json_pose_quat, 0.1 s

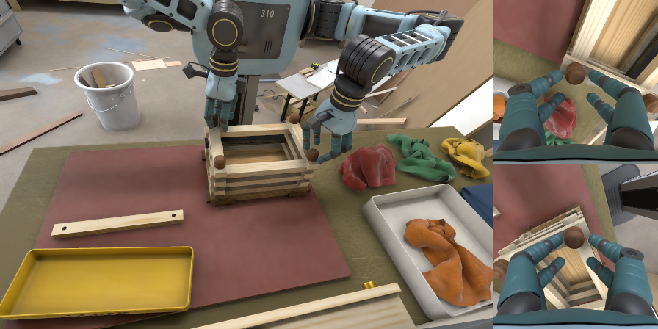R 319 -98 164, 0 0 -100, -92 39 0, 33, tips 19 -25 131, 19 25 131, -19 24 131, -19 -24 131. L 438 131 164, 0 0 -100, -91 -41 0, 33, tips 18 25 131, 19 -25 131, -19 -24 131, -19 24 131. Base. Camera 790 -162 551, -62 20 -76, 17 98 12
{"right": {"position": [0.319, -0.098, 0.164], "rotation": [0.001, 0.554, -0.832, 0.000], "gripper": 0.033, "thumb": [0.019, -0.025, 0.131], "index": [0.019, 0.025, 0.131], "middle": [-0.019, 0.024, 0.131], "ring": [-0.019, -0.024, 0.131]}, "left": {"position": [0.438, 0.131, 0.164], "rotation": [0.002, 0.840, -0.543, 0.000], "gripper": 0.033, "thumb": [0.018, 0.025, 0.131], "index": [0.019, -0.025, 0.131], "middle": [-0.019, -0.024, 0.131], "ring": [-0.019, 0.024, 0.131]}, "base": [0.000, 0.000, 0.000]}

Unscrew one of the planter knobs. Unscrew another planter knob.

{"right": {"position": [0.328, -0.105, 0.164], "rotation": [0.002, 0.287, -0.958, 0.000], "index": [0.019, 0.026, 0.131]}, "left": {"position": [0.450, 0.132, 0.163], "rotation": [0.000, 0.646, -0.763, 0.000]}}
